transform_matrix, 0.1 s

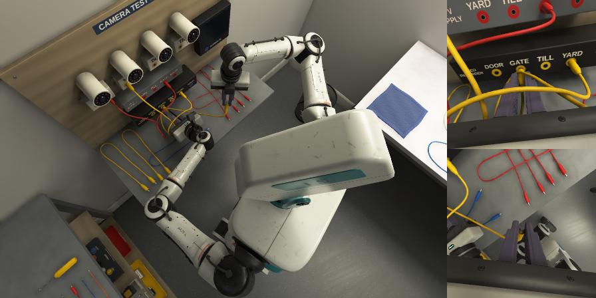R 397 -245 198, 1 0 -100, -83 -55 -1, 12. L 612 -111 84, 92 -17 -35, -18 -98 -1, 13. Base. Camera 149 198 1038, 16 -30 -94, -82 -57 4
right matrix: 0.551 -0.835 0.012 0.397 -0.835 -0.551 0.002 -0.245 0.005 -0.012 -1.000 0.198; gripper: 0.012
left matrix: 0.347 -0.183 0.920 0.612 -0.070 -0.983 -0.169 -0.111 0.935 -0.006 -0.354 0.084; gripper: 0.013
base: 0.000 0.000 0.000

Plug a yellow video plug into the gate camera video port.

right matrix: 0.560 -0.828 -0.004 0.395 -0.828 -0.560 -0.001 -0.246 -0.002 0.003 -1.000 0.197; gripper: 0.000
left matrix: 0.347 -0.180 0.921 0.618 -0.069 -0.984 -0.166 -0.109 0.935 -0.006 -0.353 0.083; gripper: 0.000
